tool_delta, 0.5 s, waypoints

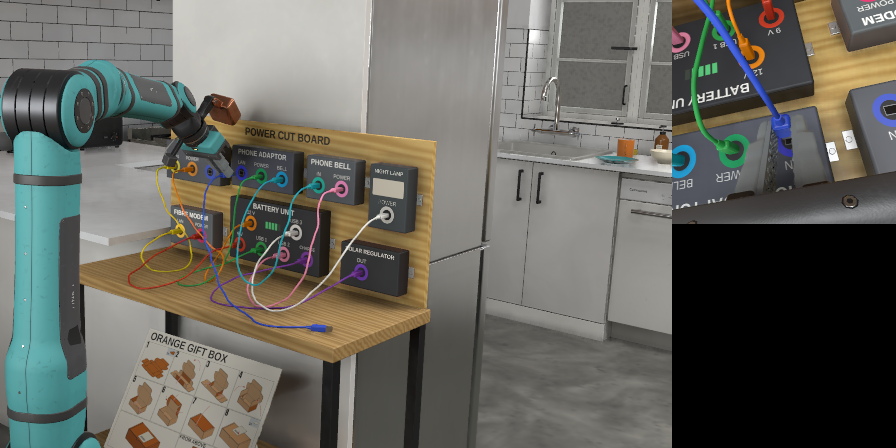R -251 296 2009, 44 71 56, -79 0 62, 13. Camera 545, 1 20 98, 100 -4 0

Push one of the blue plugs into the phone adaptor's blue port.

R475500526500500499487
